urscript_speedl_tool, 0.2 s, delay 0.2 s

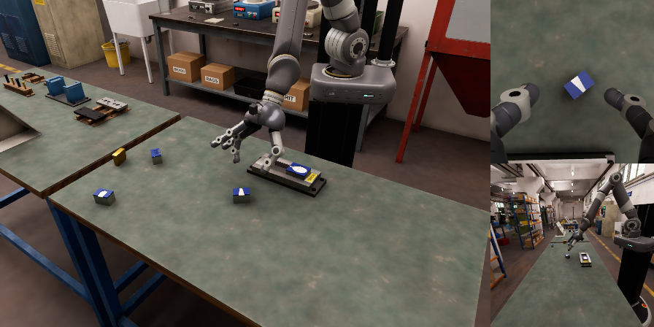R 8 577 853, -34 82 -47, -80 0 60, 76, tips 0 -50 176, 30 123 159, 0 49 178, -30 124 157. Camera 708, -1 56 83, 100 2 0

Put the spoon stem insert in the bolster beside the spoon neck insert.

speedl(in_tool([0.021, 0.026, 0.025, 0.45, 0.05, -0.63]), a=5)
rq_move(127)
set_thumb([0.000, 0.000, 0.000])
set_index([0.000, 0.000, 0.000])
set_middle([0.000, 0.000, 0.000])
set_ring([0.000, 0.000, 0.000])
